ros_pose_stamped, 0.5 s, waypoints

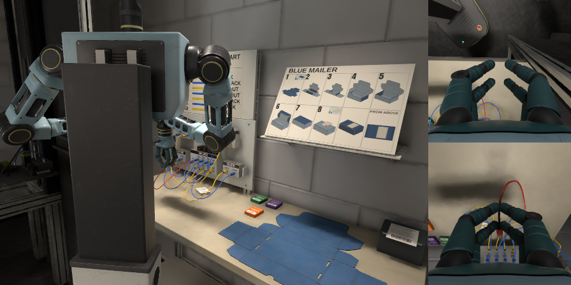R 383 -1 175, 4 -2 -100, 57 82 0, 0, tips 18 -7 130, 19 6 130, -19 7 130, -19 -9 131. L 319 248 157, 0 0 -100, 56 83 0, 15, tips 19 16 131, 19 -15 131, -19 -16 131, -19 16 131. Base. Camera -731 -315 520, 97 9 -21, 10 -100 2
right_pose: {position: {x: 0.3828, y: -0.0015, z: 0.1747}, orientation: {x: 0.297, y: 0.955, z: -0.006, w: 0.021}}
right_gripper: {position: 0.0000}
right_thumb: {thumb_x: 0.0185, thumb_y: -0.0066, thumb_z: 0.1301}
right_index: {index_x: 0.0186, index_y: 0.0059, index_z: 0.1297}
right_middle: {middle_x: -0.0186, middle_y: 0.0067, middle_z: 0.1301}
right_ring: {ring_x: -0.0186, ring_y: -0.0091, ring_z: 0.1311}
left_pose: {position: {x: 0.3185, y: 0.2480, z: 0.1570}, orientation: {x: -0.295, y: -0.956, z: -0.001, w: 0.002}}
left_gripper: {position: 0.0148}
left_thumb: {thumb_x: 0.0190, thumb_y: 0.0158, thumb_z: 0.1310}
left_index: {index_x: 0.0186, index_y: -0.0153, index_z: 0.1311}
left_middle: {middle_x: -0.0186, middle_y: -0.0157, middle_z: 0.1313}
left_ring: {ring_x: -0.0186, ring_y: 0.0157, ring_z: 0.1311}
base: {forward: 0.0000, left: 0.0000, turn_left: 0.000}

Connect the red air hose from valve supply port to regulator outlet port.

right_pose: {position: {x: 0.4853, y: -0.0364, z: 0.2398}, orientation: {x: 0.302, y: 0.952, z: -0.013, w: 0.044}}
right_thumb: {thumb_x: 0.0185, thumb_y: -0.0032, thumb_z: 0.1284}
right_index: {index_x: 0.0186, index_y: 0.0004, index_z: 0.1271}
right_middle: {middle_x: -0.0186, middle_y: 0.0005, middle_z: 0.1270}
right_ring: {ring_x: -0.0186, ring_y: 0.0003, ring_z: 0.1270}
left_pose: {position: {x: 0.3193, y: 0.2482, z: 0.1567}, orientation: {x: -0.295, y: -0.956, z: -0.001, w: 0.002}}
left_gripper: {position: 0.0154}
left_index: {index_x: 0.0186, index_y: -0.0158, index_z: 0.1315}
left_middle: {middle_x: -0.0186, middle_y: -0.0149, middle_z: 0.1313}
left_ring: {ring_x: -0.0186, ring_y: 0.0156, ring_z: 0.1311}
